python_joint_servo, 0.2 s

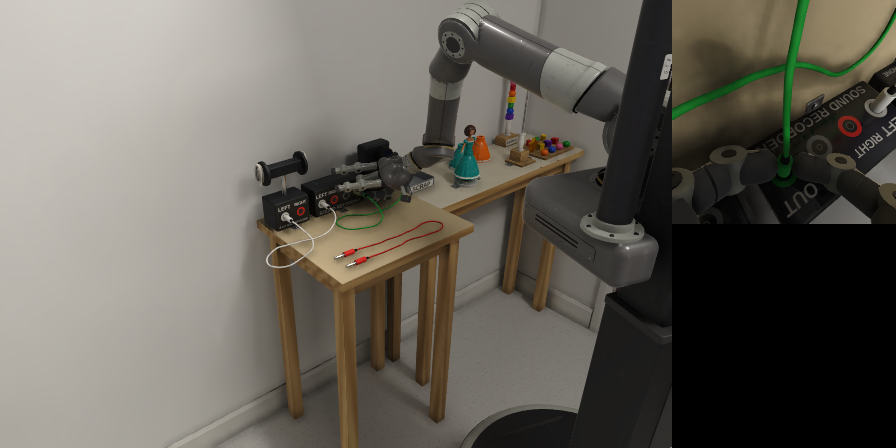R joints -32 64 -25 97 -37 -60 14, 719 300 36, 46 64 -62, -27 76 59, 10, tips 0 -17 158, 30 125 157, 0 16 160, -30 125 157. Torso joints 791. Camera -629 768 703, 85 -24 -47, -29 -96 -4
arm.servo_j([-0.563, 1.121, -0.428, 1.687, -0.654, -1.056, 0.238])
arm.gripper.move(0.010)
arm.move_thumb(0.000, -0.017, 0.158)
arm.move_index(0.030, 0.125, 0.157)
arm.move_middle(0.000, 0.016, 0.160)
arm.move_ring(-0.030, 0.125, 0.157)
torso.move(0.791)

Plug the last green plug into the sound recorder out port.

arm.servo_j([-0.563, 1.120, -0.428, 1.687, -0.654, -1.055, 0.239])
arm.gripper.move(0.000)
arm.move_thumb(0.000, -0.010, 0.153)
arm.move_index(0.030, 0.122, 0.159)
arm.move_middle(0.000, 0.002, 0.152)
arm.move_ring(-0.030, 0.121, 0.160)
